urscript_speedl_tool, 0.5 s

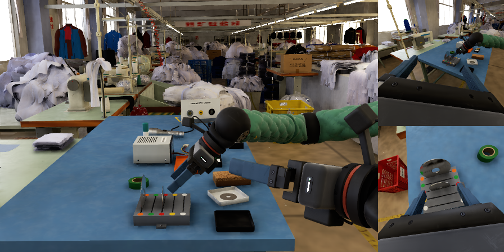R -43 346 911, -71 71 4, 5 0 100, 76. L 109 177 501, -59 7 80, 79 28 55, 110. Camera 432, 0 22 98, 100 2 0

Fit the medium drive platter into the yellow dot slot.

speedl(in_tool([0.012, -0.010, 0.011, 0.04, 0.00, -0.04]), a=5) # right
rq_move(78) # right
speedl(in_tool([0.000, 0.000, -0.001, 0.00, 0.00, 0.00]), a=5) # left
rq_move(0) # left
